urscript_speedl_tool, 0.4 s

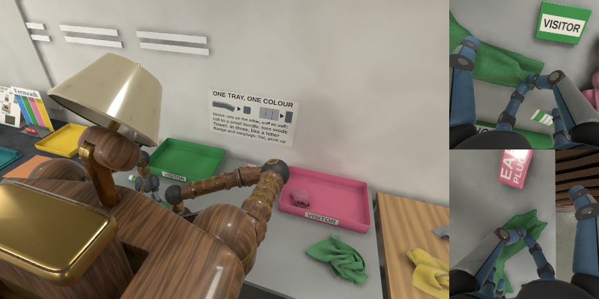R -206 1067 749, 1 100 0, -97 1 -24, 0, tips 0 -7 179, 116 0 177, 0 13 179, -116 0 177. L -405 1067 983, 0 100 0, -71 0 -71, 0, tips 0 19 177, 116 0 177, 0 0 177, -115 0 177. Base. Camera 1908, 0 60 80, 100 1 0

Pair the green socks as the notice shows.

speedl(in_tool([0.004, 0.009, 0.028, -0.01, -0.01, 0.00]), a=5) # right
rq_move(255) # right
set_thumb([0.000, 0.000, 0.000]) # right
set_index([0.000, 0.000, 0.000]) # right
set_middle([0.000, 0.000, 0.000]) # right
set_ring([0.000, 0.000, 0.000]) # right
speedl(in_tool([-0.001, 0.011, 0.029, 0.00, 0.00, 0.00]), a=5) # left
rq_move(255) # left
set_thumb([0.000, 0.000, 0.000]) # left
set_index([0.000, 0.000, 0.000]) # left
set_middle([0.000, 0.000, 0.000]) # left
set_ring([0.000, 0.000, 0.000]) # left
set_base([0.000, 0.000, 0.000])
